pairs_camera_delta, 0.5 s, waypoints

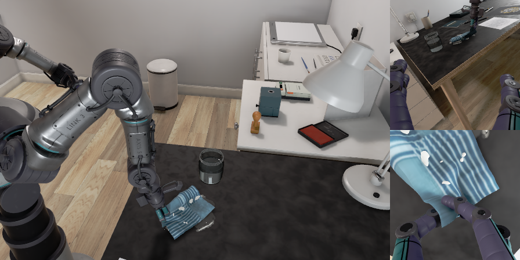R -75 212 797, 24 74 62, 30 55 -78, 0, tips 0 -9 94, 8 -7 94, -8 9 94. L -345 -105 1038, 71 53 -46, -69 65 -32, 83, tips 0 50 96, 8 -49 97, -8 -49 97. Camera 1425, 0 -82 -58

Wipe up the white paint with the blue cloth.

R: position x=+26 y=+21 z=-32 rotation rx=+1.2 ry=+2.9 rz=-4.2 thumb thumb_x=+0 thumb_y=+10 thumb_z=-5 index index_x=+0 index_y=-8 index_z=-5 middle middle_x=+0 middle_y=+0 middle_z=+0 | L: position x=+0 y=+0 z=+0
